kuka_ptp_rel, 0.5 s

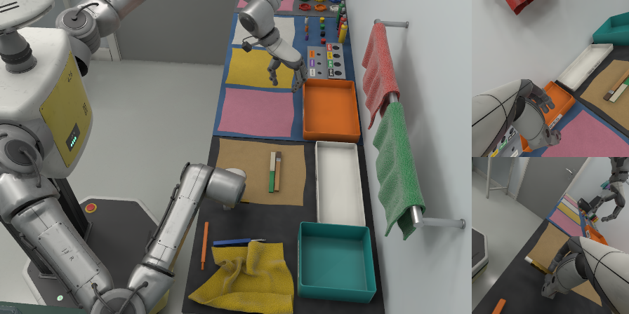R joints 48 50 -48 123 80 -68 -14, 534 -86 37, 0 0 -100, 8 100 0, 0, tips 18 41 122, 19 63 124, 7 48 70, -11 45 62. L joints 81 74 -77 93 -96 51 -155, 679 271 153, 0 0 -100, -96 28 0, 44, tips 14 -20 134, 25 -81 135, 6 -81 135, -11 -82 131. Torso joints 592. Base. Camera 608 -766 1036, -5 64 -77, 100 7 0

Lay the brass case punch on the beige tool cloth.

R: PTP_REL {A1 0.66, A2 -2.97, A3 -0.92, A4 1.28, A5 -11.66, A6 -0.92, A7 17.25}
